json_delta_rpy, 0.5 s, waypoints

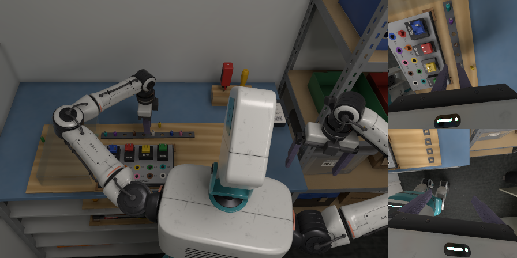R 240 -240 1212, 0 0 -100, 0 -100 0, 128. L 472 327 961, -1 0 -100, 99 15 -1, 27. Base. Camera -352 70 2030, 62 5 -78, 16 -98 7

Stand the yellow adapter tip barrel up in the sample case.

{"right": {"position": {"x": 0.1, "y": 0.0, "z": 0.4}, "rotation": {"roll": 0.1, "pitch": 0.1, "yaw": 0.0}}, "left": {"position": {"x": 85.4, "y": -28.7, "z": -33.7}, "rotation": {"roll": 0.2, "pitch": -0.7, "yaw": -2.5}}, "base": {"forward": -0.1, "left": 0.0, "turn_left": 0.0}}
